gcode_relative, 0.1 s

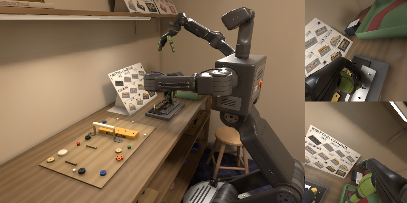R 562 -178 385, 0 0 -100, 100 0 0, 96, tips 15 -12 123, 21 106 124, 4 106 125, -13 107 122, -28 104 102. L 458 -91 51, -1 1 -100, -90 44 1, 18, tips 19 -31 124, 23 -63 125, 6 -65 124, -9 -40 62, -21 -40 56. Base. Camera -220 1031 574, 56 -74 -37, -80 -59 -1

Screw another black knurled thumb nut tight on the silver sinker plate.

T2 G91 G1 X-0.2 Y0.5 Z0.4 A0.0 B-0.2 C-6.6 S3.4
T2 M100 (thumb) -0.8 1.0 1.2
T2 M100 (ring) -0.5 0.0 -1.2
